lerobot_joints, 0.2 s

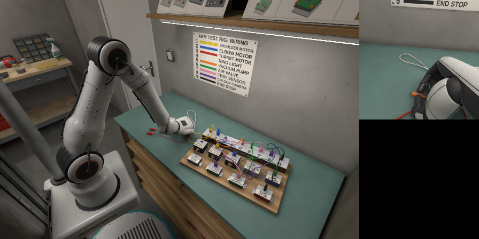R joints -13 28 132 142 36 -134, 571 232 -1, 5 52 -85, 100 -2 4, 0, tips 25 52 154, 26 78 157, 9 62 96, -14 59 86, -30 57 78. Torso joints 579. Base. Camera 162 -526 731, 39 70 -60, 85 -53 -7
{"j1.pos": -12.7, "j2.pos": 28.4, "j3.pos": 132.4, "j4.pos": 141.8, "j5.pos": 36.4, "j6.pos": -133.7, "grip.pos": 0, "thumb_x.pos": 24.5, "thumb_y.pos": 52.4, "thumb_z.pos": 154.4, "index_x.pos": 26.1, "index_y.pos": 77.9, "index_z.pos": 156.6, "middle_x.pos": 8.9, "middle_y.pos": 61.8, "middle_z.pos": 96.2, "ring_x.pos": -13.8, "ring_y.pos": 58.9, "ring_z.pos": 85.6, "little_x.pos": -30.3, "little_y.pos": 56.7, "little_z.pos": 77.7, "t1.pos": 578.8, "forward.pos": 0.0, "left.pos": 0.0, "turn_left.pos": 0.0}

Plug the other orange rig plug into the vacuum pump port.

{"j1.pos": -12.7, "j2.pos": 28.7, "j3.pos": 132.3, "j4.pos": 141.8, "j5.pos": 36.5, "j6.pos": -133.7, "grip.pos": 0, "thumb_x.pos": 27.5, "thumb_y.pos": 74.4, "thumb_z.pos": 143.5, "index_x.pos": 31.1, "index_y.pos": 56.9, "index_z.pos": 144.6, "middle_x.pos": 8.9, "middle_y.pos": 62.8, "middle_z.pos": 92.2, "ring_x.pos": -14.8, "ring_y.pos": 59.9, "ring_z.pos": 81.6, "little_x.pos": -30.3, "little_y.pos": 57.7, "little_z.pos": 74.6, "t1.pos": 578.6, "forward.pos": 0.1, "left.pos": -0.1, "turn_left.pos": 0.0}
